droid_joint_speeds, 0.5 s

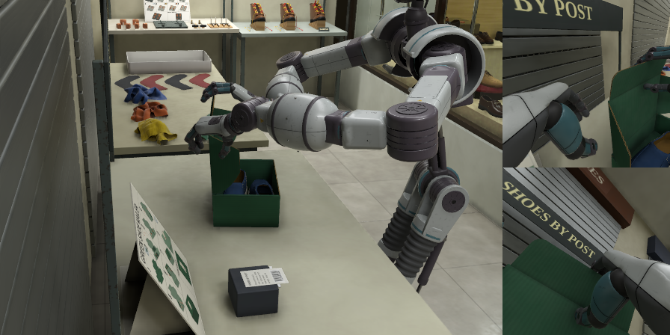R joints 77 40 -92 122 -39 -86 96, 705 -40 351, 91 -2 -41, 41 -1 91, 58, tips 22 19 153, 30 98 154, 6 97 154. L joints 88 66 -84 108 85 -30 28, 705 212 299, 5 -47 -88, -93 31 -22, 52, tips 22 -22 153, 30 -94 155, 6 -94 154. Torso joints 544. Base. Camera 693 1938 945, -6 -92 -38, -100 5 3

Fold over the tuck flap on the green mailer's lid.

[-0.11, -0.08, -0.18, -0.28, -0.89, -0.18, 0.28, 0.69, -0.002, 0.024, -0.003, 0.000, -0.016, -0.002, 0.000, -0.011, 0.000, 0.00, 0.00, 0.00, 0.00, 0.00, 0.00, 0.00, 0.56, 0.000, 0.000, 0.000, 0.000, 0.000, 0.000, 0.000, 0.000, 0.000, 0.001, 0.000, 0.000, 0.000]
